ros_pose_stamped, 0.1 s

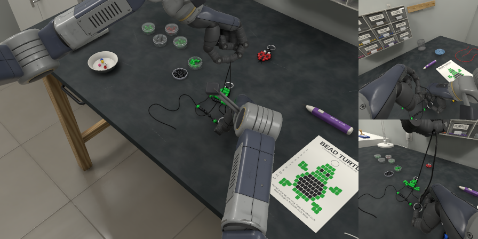R 605 35 28, -13 48 -87, 97 26 0, 10, tips 18 28 107, 18 64 108, 6 44 68, -10 41 61, -21 41 55. L 627 45 192, -11 -41 -91, -97 26 0, 0, tips 17 -41 106, 21 -50 108, 6 -45 63, -10 -43 56, -22 -42 51. Camera 130 -332 711, 45 49 -75, 71 -70 -4
right_pose: {position: {x: 0.6046, y: 0.0351, z: 0.0275}, orientation: {x: -0.588, y: -0.766, z: -0.157, w: 0.205}}
right_gripper: {position: 0.0104}
right_thumb: {thumb_x: 0.0178, thumb_y: 0.0283, thumb_z: 0.1070}
right_index: {index_x: 0.0175, index_y: 0.0639, index_z: 0.1082}
right_middle: {middle_x: 0.0062, middle_y: 0.0435, middle_z: 0.0681}
right_ring: {ring_x: -0.0096, ring_y: 0.0410, ring_z: 0.0606}
right_little: {little_x: -0.0215, little_y: 0.0405, little_z: 0.0548}
left_pose: {position: {x: 0.6274, y: 0.0449, z: 0.1915}, orientation: {x: 0.594, y: -0.775, z: 0.133, w: 0.170}}
left_gripper: {position: 0.0000}
left_thumb: {thumb_x: 0.0171, thumb_y: -0.0412, thumb_z: 0.1065}
left_index: {index_x: 0.0209, index_y: -0.0503, index_z: 0.1076}
left_middle: {middle_x: 0.0062, middle_y: -0.0453, middle_z: 0.0625}
left_ring: {ring_x: -0.0100, ring_y: -0.0432, ring_z: 0.0561}
left_little: {little_x: -0.0218, little_y: -0.0416, little_z: 0.0512}

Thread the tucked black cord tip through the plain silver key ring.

right_pose: {position: {x: 0.6046, y: 0.0350, z: 0.0370}, orientation: {x: -0.588, y: -0.766, z: -0.158, w: 0.205}}
right_gripper: {position: 0.0000}
right_thumb: {thumb_x: 0.0180, thumb_y: 0.0302, thumb_z: 0.1051}
right_index: {index_x: 0.0188, index_y: 0.0591, index_z: 0.1064}
right_middle: {middle_x: 0.0063, middle_y: 0.0435, middle_z: 0.0677}
right_ring: {ring_x: -0.0097, ring_y: 0.0414, ring_z: 0.0602}
right_little: {little_x: -0.0210, little_y: 0.0405, little_z: 0.0544}
left_pose: {position: {x: 0.6274, y: 0.0449, z: 0.1917}, orientation: {x: 0.594, y: -0.775, z: 0.133, w: 0.170}}
left_gripper: {position: 0.0005}
left_thumb: {thumb_x: 0.0183, thumb_y: -0.0460, thumb_z: 0.1043}
left_index: {index_x: 0.0208, index_y: -0.0459, index_z: 0.1051}
left_middle: {middle_x: 0.0062, middle_y: -0.0446, middle_z: 0.0632}
left_ring: {ring_x: -0.0101, ring_y: -0.0434, ring_z: 0.0560}
left_little: {little_x: -0.0214, little_y: -0.0415, little_z: 0.0512}
